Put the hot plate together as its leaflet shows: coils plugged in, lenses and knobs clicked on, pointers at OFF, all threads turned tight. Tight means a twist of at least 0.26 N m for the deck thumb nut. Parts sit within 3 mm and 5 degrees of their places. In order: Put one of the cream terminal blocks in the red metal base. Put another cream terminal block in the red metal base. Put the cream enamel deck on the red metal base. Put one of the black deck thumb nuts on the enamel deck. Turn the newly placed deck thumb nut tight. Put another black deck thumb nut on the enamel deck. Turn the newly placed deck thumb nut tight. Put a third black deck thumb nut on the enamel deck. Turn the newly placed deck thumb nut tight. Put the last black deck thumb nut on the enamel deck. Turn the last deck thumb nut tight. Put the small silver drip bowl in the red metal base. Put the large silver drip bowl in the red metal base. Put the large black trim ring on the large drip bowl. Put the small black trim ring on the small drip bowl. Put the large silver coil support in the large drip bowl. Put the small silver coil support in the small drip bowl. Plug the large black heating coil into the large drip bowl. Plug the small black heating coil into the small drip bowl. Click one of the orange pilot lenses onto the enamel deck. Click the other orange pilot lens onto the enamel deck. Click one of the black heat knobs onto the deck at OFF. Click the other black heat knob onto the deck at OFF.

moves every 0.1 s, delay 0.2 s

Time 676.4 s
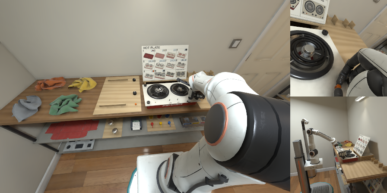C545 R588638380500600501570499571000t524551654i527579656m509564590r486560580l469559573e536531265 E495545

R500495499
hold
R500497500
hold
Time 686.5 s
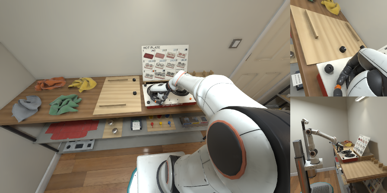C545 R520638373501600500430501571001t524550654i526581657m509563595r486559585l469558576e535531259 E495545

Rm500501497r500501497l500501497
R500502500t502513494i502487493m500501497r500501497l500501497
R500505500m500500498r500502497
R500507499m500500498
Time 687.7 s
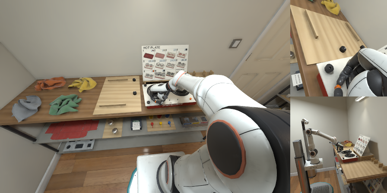C545 R520638373501600500430501571000t524551654i526580657m509564589r486561580l469559573e535531259 E495545

hold
Rt501506497i501493496
Rt500500499i500499500
Rt500499500i500501500
Rt500498500i500502500
Rt500498500i500502499
Rt500497500i499503499
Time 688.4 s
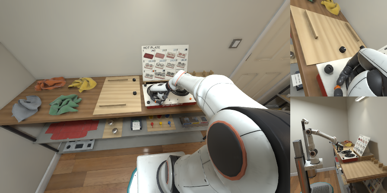C545 R520637373501600500430501571001t523550654i526581657m509564589r486561580l469559573e535531259 E495545

Rt500498500i499504500m500499502r500499502l500499502
Rt501500500m500499508r500500505l500500504
R501496500i500501500m500497510r500497508l501497507
R501489500m500499510r500498504l501499504
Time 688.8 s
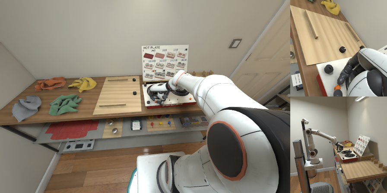C545 R520637373501600500430501571005t523548654i525586657m509563592r486561582l468559575e535531259 E495545

R501483499m500500503r500496506l501497505
R500482499t500500501m500500503r500499506l501498504
R500487500m500500503
R500494500r500500503l501500502
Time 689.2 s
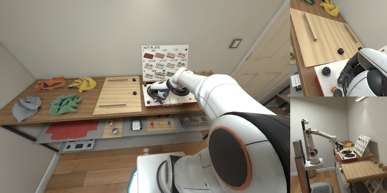C545 R520632373501600500430500571004t524548654i525586657m509561601r486557589l469556581e535531257 E495545

Rm500501503l500501502
hold
R501500500l500500501
Rt500498502i499502503m499500502
Rt500488511i498515514m499501513
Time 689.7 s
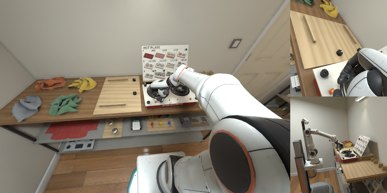C545 R520630373501600500430501571004t524548655i525586657m509562605r486557594l470556585e535531256 E495545

Rt499469521i501537522m497519547
Rt500452518i507551515m497561566
Rt499456508i505540504m498579552
Rt498470499i507518499m503555520
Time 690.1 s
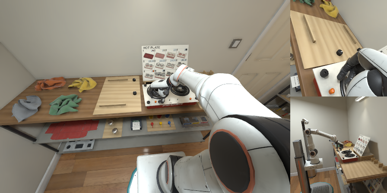C545 R520630373501600500430501571068t524515676i526626679m506584658r486557594l470555585e535531256 E495545

Ri505508498m504529501
Rt499494498m502513499
Ri501503499
hold
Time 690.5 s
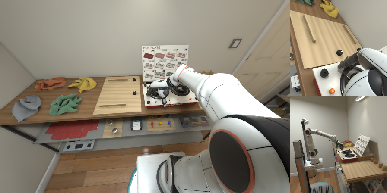C545 R520630373501600500430501571136t522486675i534648677m509646678r486557594l470555585e535531256 E495545

Rt500499500
hold
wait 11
R494491506501503500500t500508502i500494501m500497500
R487484514501506499500t500514502i500489501m500491500
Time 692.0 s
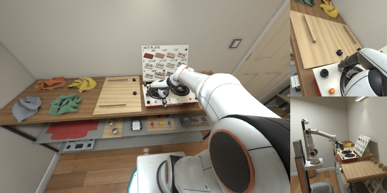C545 R520630373501600500430501571136t522484675i534649677m509649678r486557594l470555585e535531256 E495545

R477484524501509498500t500516501i500487500m500487500
R468489534501511498500t500511500i500489500m500487500
R463494539502512498500t500510499i500488500m500487500
R463497540503513498500t500512500i500487500m500488500
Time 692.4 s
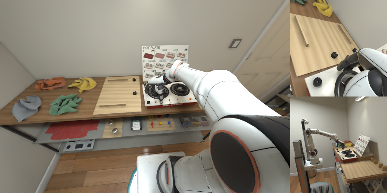C545 R513624382503600501438501579115t522500677i534634678m509638678r486557594l470555585e536531261 E495545

R463498540503513499500t500513500i500488500m500488500
R464498541503512499500t500512500i500488500m500488500
R466499542503511498500t500510500i500488500m500488500
R467500544504511498500t500509500i500488500m500488500
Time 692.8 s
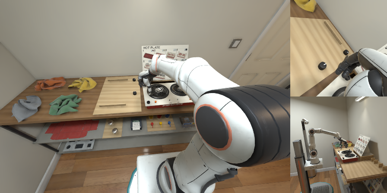C545 R499623397506600501452502588088t522513677i534620678m509624678r486557594l470555585e534531272 E495545

R469500546504511498500t500509500i500488500m500488500
R472500547503510499500t500509500i500488500m500488500
R475499549503509499500t500509500i500495500m500488500
R478500549502509498500t500509500i500495500m500495500
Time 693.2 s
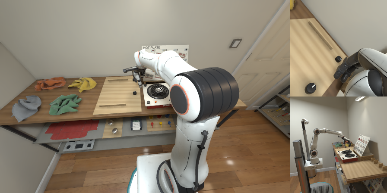C545 R483623419510599502470501595056t522527677i534602678m509605678r486557594l470555585e524538295 E495545

R481502550502508498500t500503500m500496500
R484507551503507499500t500503500
R489515549503507499500i500498500l500500499
R495522545502506499500t500509498i500495499m500496499r500501497l501501497
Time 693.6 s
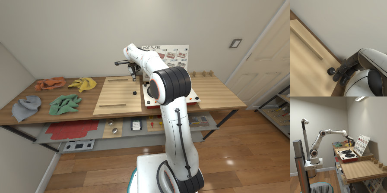C545 R474623438513599501481502598040t522535677i534596678m509597678r486557594l470555585e517547311 E495545

R502525534502504499500t500501500i500499500m500499500r500501500l501500500
R506523521502503500500i500502500m500501500
R506513509
hold
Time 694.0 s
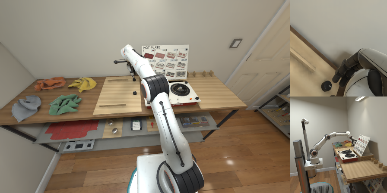C545 R471633458515599501491501600033t522539676i534593678m509594677r486557593l470556584e509567329 E495545

R502499499
hold
hold
hold
